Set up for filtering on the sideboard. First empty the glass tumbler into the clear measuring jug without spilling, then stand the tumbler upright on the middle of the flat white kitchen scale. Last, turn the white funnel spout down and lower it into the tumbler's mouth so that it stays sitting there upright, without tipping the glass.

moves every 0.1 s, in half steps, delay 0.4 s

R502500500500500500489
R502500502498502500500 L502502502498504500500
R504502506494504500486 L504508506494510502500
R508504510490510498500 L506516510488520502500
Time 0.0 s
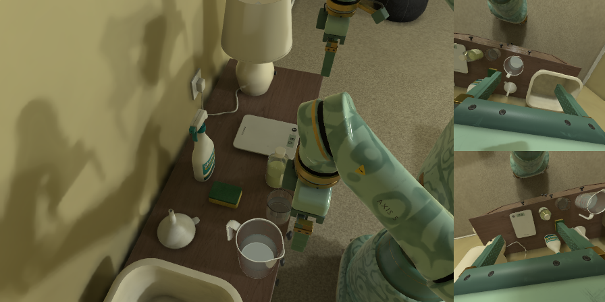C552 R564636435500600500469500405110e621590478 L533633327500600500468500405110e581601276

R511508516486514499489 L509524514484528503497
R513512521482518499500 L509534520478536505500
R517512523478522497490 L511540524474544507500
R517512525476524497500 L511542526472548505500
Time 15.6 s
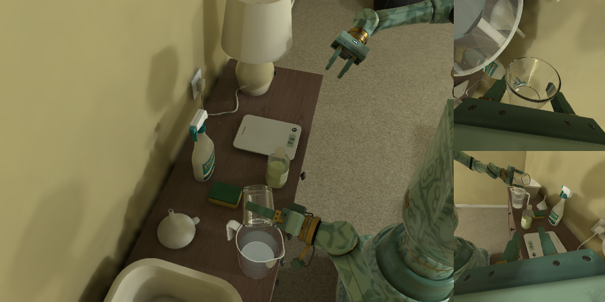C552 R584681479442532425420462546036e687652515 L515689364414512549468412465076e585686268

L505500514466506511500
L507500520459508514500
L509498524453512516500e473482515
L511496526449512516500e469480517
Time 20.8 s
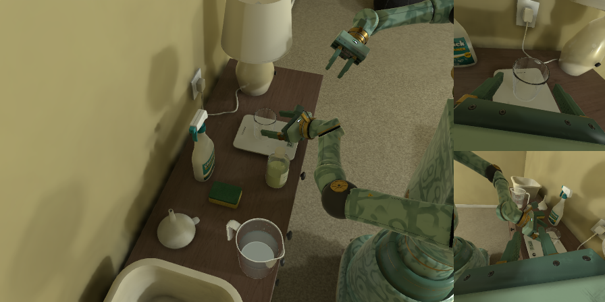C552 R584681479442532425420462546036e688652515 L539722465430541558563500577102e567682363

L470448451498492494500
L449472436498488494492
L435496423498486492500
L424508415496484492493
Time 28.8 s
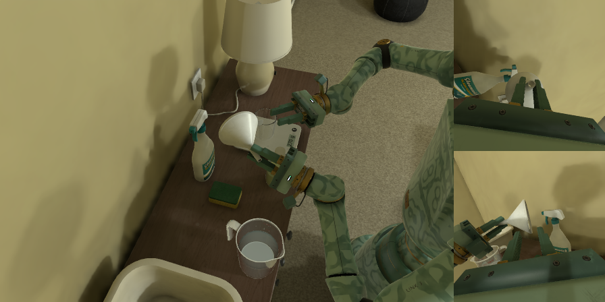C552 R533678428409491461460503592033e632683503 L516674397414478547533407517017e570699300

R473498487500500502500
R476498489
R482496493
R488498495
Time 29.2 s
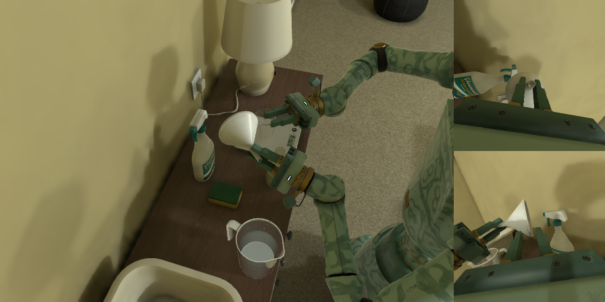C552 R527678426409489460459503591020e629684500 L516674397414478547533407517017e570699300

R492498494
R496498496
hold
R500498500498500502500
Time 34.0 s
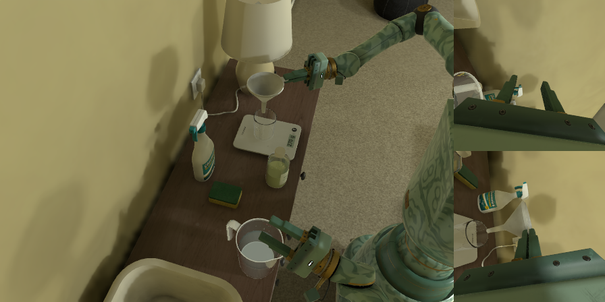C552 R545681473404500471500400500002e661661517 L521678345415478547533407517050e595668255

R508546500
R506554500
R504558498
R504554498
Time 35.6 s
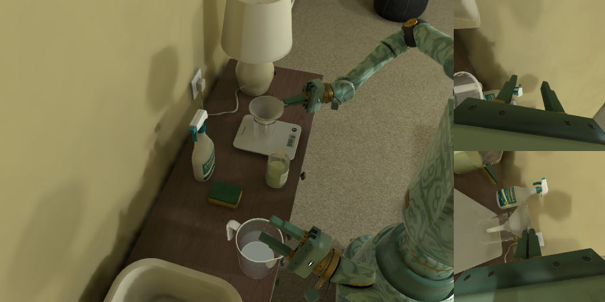C552 R547707473404499471501400501002e656671515 L521678345415478547533407517050e595668255

R500506500502500496524
hold
R498500500500500498500
R500498498
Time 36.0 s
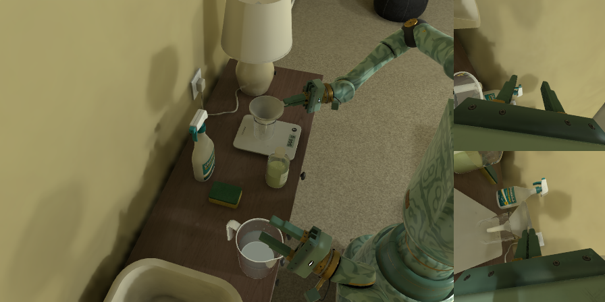C552 R547707473404499471501400501002e656671515 L521678345415478547533407517050e595668255

R504498500
R510500502
R518500505500500500505
R524498507
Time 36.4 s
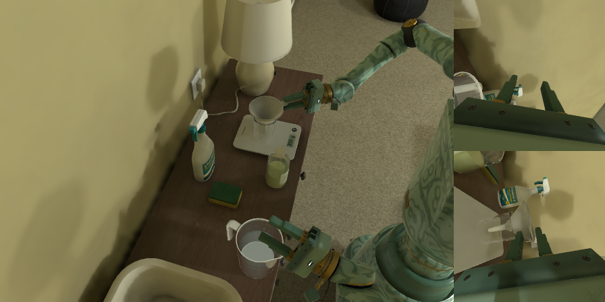C552 R547708473404500471500400501026e656671515 L521678345415478547533407517050e595668255

R534494511500500500520
R545490512
R551484516500500500519
R555478518
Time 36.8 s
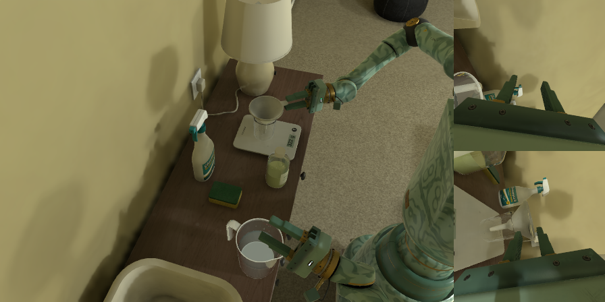C552 R549708473404500471499400501031e658671515 L521678345415478547533407517050e595668255

R555474516
R551474514
R541478512
R526484509
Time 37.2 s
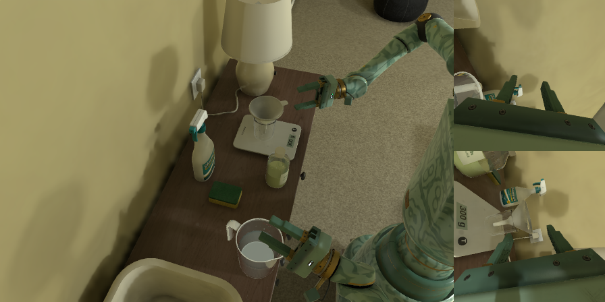C552 R559705477404501471499400500070e667667516 L521678345415478547533407517050e595668255

R514490505
R506496502
hold
hold
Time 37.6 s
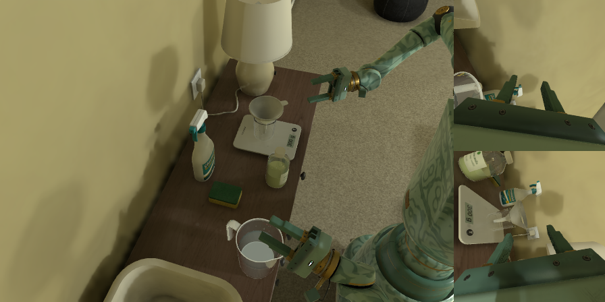C552 R570701480404501471499400500070e679662516 L521678345415478547533407517050e595668255

hold
hold
hold
hold
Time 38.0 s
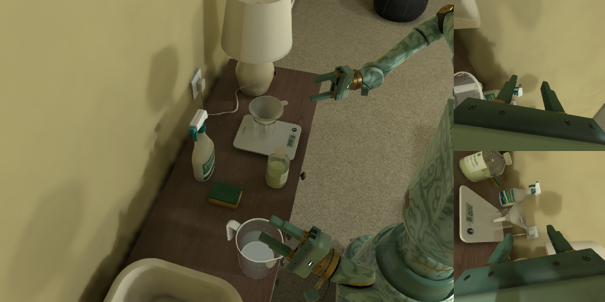C552 R571700480404501471499400500070e681661516 L521678345415478547533407517050e595668255

hold
hold
hold
hold
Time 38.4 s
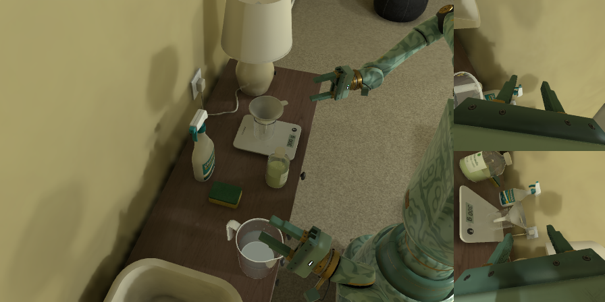C552 R571700480404501471499400500070e681661516 L521678345415478547533407517050e595668255

hold
hold
hold
hold
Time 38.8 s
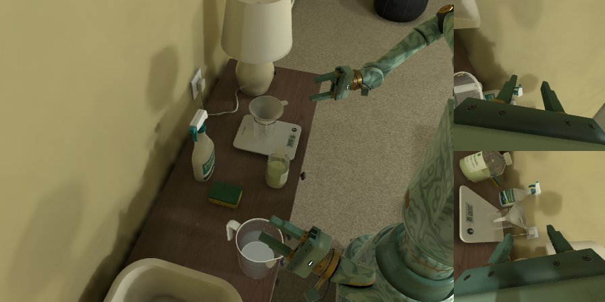C552 R571700480404501471499400500070e681661516 L521678345415478547533407517050e595668255

hold
hold
hold
hold
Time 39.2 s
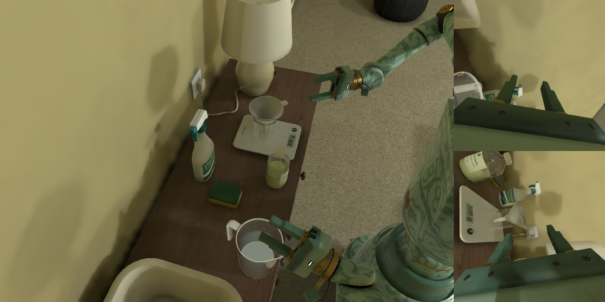C552 R571700480404501471499400500070e681661516 L521678345415478547533407517050e595668255

done
